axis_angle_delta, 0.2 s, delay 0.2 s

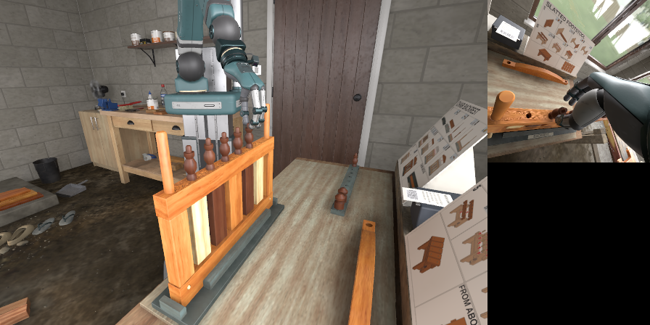R 479 330 1095, 3 -3 -100, 77 64 0, 34, tips 15 22 125, 21 71 125, 4 71 125. Base. Camera 1042 437 1199, -92 -21 -34, -21 98 -2

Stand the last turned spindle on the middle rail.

position: -4.7 5.3 1.4; rotation: -0.27 0.96 0.08 9.7; gripper: 2.5; thumb: 0.0 0.4 -0.1; index: 0.0 -0.3 0.0; middle: 0.0 -0.3 0.0
